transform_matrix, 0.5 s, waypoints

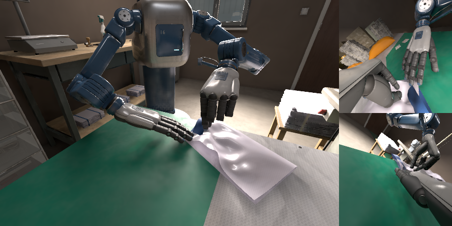R 734 -257 663, 17 11 -98, 20 97 15, 42, tips 79 147 106, 38 203 137, 6 218 144, -25 206 139, -57 174 121. L 795 -68 763, 14 -11 -98, -67 72 -17, 0, tips 21 -50 176, 23 -77 179, 9 -62 105, -14 -57 94, -30 -56 85. Camera 1182 -334 1062, -83 27 -49, 31 95 0
right matrix: -0.966 0.195 0.168 0.734 0.216 0.970 0.114 -0.257 -0.141 0.146 -0.979 0.663; gripper: 0.042; thumb: 0.079 0.147 0.106; index: 0.038 0.203 0.137; middle: 0.006 0.218 0.144; ring: -0.025 0.206 0.139; little: -0.057 0.174 0.121
left matrix: -0.728 -0.671 0.139 0.795 -0.685 0.721 -0.109 -0.068 -0.027 -0.174 -0.984 0.763; gripper: 0.000; thumb: 0.021 -0.050 0.176; index: 0.023 -0.077 0.179; middle: 0.009 -0.062 0.105; ring: -0.014 -0.057 0.094; little: -0.030 -0.056 0.085

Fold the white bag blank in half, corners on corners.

right matrix: -0.966 0.196 0.167 0.734 0.216 0.970 0.112 -0.258 -0.140 0.144 -0.980 0.658; index: 0.038 0.203 0.138; middle: 0.006 0.217 0.146; ring: -0.025 0.205 0.139
left matrix: -0.704 -0.699 0.125 0.800 -0.710 0.692 -0.130 -0.075 0.005 -0.180 -0.984 0.729; thumb: 0.022 -0.057 0.176; index: 0.024 -0.073 0.179; ring: -0.015 -0.057 0.093
